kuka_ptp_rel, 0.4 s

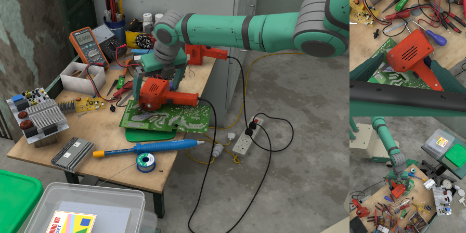R joints -69 -37 114 59 26 -61 35, 182 -692 91, 6 -34 -94, -100 0 -6, 128. Camera 568 198 817, -34 -67 -65, -88 47 -2

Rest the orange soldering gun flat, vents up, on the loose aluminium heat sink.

PTP_REL {A1 -5.03, A2 -2.02, A3 0.83, A4 -9.87, A5 2.85, A6 6.51, A7 -1.05}
